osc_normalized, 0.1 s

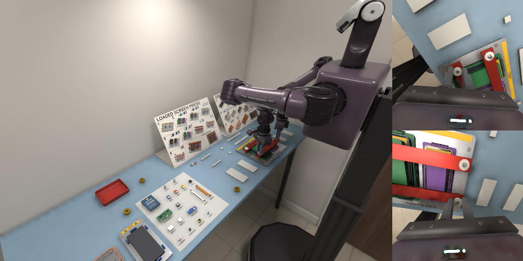R 334 -220 68, 0 0 -100, 26 -97 0, 21. L 334 0 66, 0 0 -100, 87 -50 0, 20. Base. Camera -82 920 774, 61 -61 -51, -71 -70 -1

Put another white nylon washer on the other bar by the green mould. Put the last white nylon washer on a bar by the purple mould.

[-0.001, 0.002, -0.009, 0.000, 0.000, 0.000, 0.71, -0.002, 0.001, -0.008, 0.000, 0.000, 0.000, 0.72, 0.000, 0.000, 0.000]
